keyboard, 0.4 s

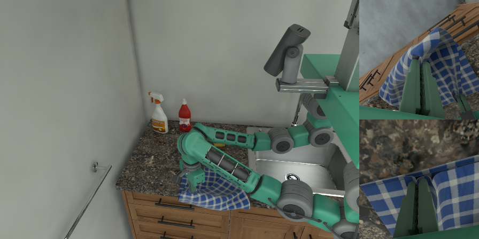R 64 912 923, 0 100 0, 98 0 -20, 2. L 15 777 671, 0 100 0, -48 0 88, 2. Base. Camera 912, -3 54 84, 100 5 0

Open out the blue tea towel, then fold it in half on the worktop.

R> r5 x2 L> a1 r3 w1 x2
